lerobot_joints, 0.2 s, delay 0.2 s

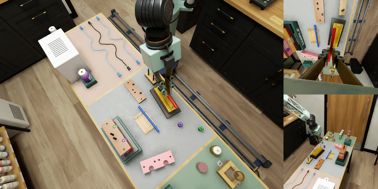R joints -4 22 112 25 30 -58, 780 122 204, 29 23 -93, -66 75 -2, 10. Torso joints 46. Base. Camera 1054 95 815, -36 -12 -93, -19 98 -6
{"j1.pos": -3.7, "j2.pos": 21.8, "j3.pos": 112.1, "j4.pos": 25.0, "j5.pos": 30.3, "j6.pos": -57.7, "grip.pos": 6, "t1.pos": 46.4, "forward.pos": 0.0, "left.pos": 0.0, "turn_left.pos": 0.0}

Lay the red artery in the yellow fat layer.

{"j1.pos": -5.8, "j2.pos": 24.4, "j3.pos": 118.5, "j4.pos": 32.2, "j5.pos": 21.9, "j6.pos": -61.9, "grip.pos": 0, "t1.pos": 46.2, "forward.pos": -0.1, "left.pos": 0.0, "turn_left.pos": 0.0}
